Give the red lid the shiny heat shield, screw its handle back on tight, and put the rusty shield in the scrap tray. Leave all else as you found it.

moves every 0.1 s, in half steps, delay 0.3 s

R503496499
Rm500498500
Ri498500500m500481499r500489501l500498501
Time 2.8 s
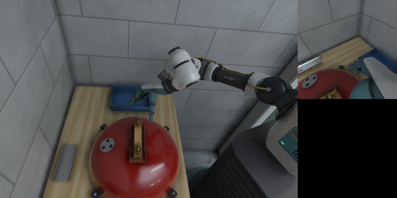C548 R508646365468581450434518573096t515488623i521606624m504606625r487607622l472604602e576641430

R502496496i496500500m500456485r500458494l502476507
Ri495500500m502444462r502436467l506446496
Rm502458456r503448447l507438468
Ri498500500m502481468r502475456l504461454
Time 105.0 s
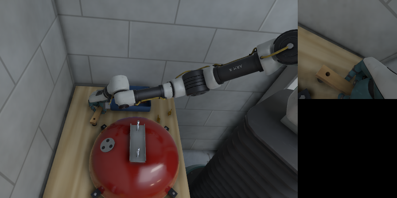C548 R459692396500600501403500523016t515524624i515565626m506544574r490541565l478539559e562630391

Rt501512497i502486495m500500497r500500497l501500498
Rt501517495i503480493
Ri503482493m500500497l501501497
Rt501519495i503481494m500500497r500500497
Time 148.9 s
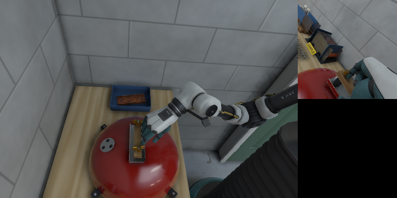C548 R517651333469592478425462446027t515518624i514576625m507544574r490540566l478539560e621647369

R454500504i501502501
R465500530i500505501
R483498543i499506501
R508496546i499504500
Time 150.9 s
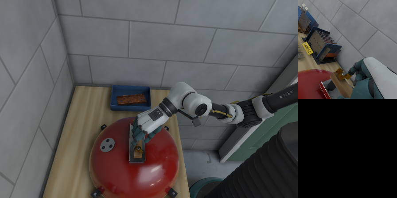C548 R510652335469593478425462446028t515518624i516579626m507544574r490540566l478539560e615645367

R516498450i501494500
R489496450i501497500
R469498463
R456498490
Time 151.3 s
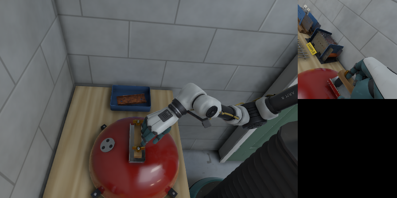C548 R517652332469592478425462446027t515518624i514576625m507544574r490540566l478539560e621648368

R455498514i500504500
R470498534i500505500
R491498545i499505500
R517498542i499503500
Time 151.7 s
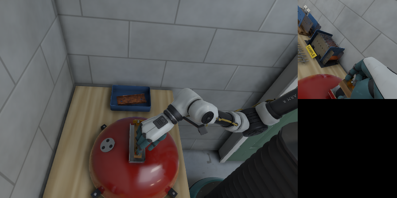C548 R512652327469593478425462446025t515518624i516571625m507544574r490540566l478539560e617647360

R537496529
R548496506
R547496485i500496500
R532496462i501494500
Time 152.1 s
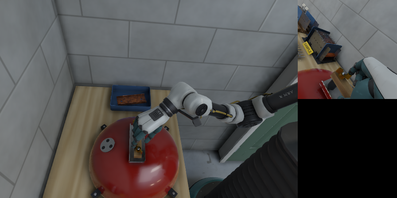C548 R511652335469593478425462446029t515518624i515580625m507544574r490540566l478539560e615645368

R512498448i502494500
R486498451
R466498465i501500500
R455498491i501502500
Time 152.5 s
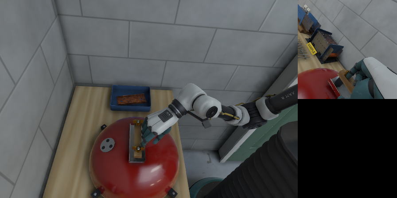C548 R517652332469592478425462446027t515518624i514576625m507544574r490540566l478539560e622648368

R455498514i500504501
R471498532i499505501
R489498537i499505501
R505498531i499503500
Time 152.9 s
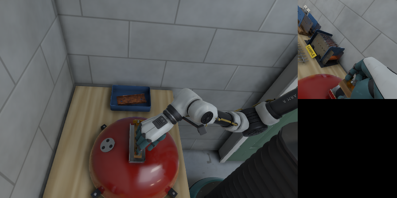C548 R511652327469593478425462446025t515518624i516571625m507544574r490540566l478539560e617647360

R512496521
R514496513
R510496507i499497499
Ri499496499
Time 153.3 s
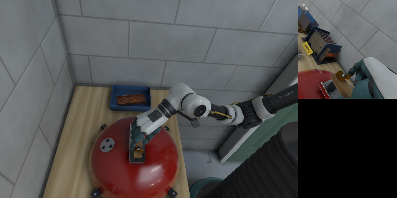C548 R509653333469593478425462446028t515518624i515579626m507544574r490540566l478539560e614645366

Ri499495499
R504496500i500495500
hold
Ri501495500
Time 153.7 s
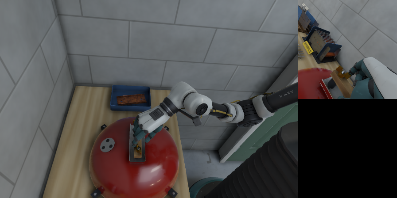C548 R510653335469593478425462446028t515518624i514579625m507544574r490540566l478539560e616645369

Ri501495500
Ri501494499
hold
hold
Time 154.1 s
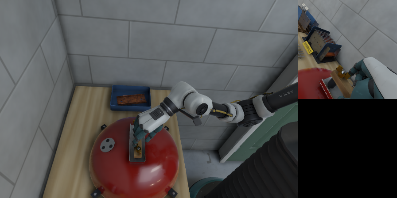C548 R510653335469593478425462446028t515518624i514577625m507544574r490540566l478539560e616645369

hold
Ri501496500
R506496501
R510496503
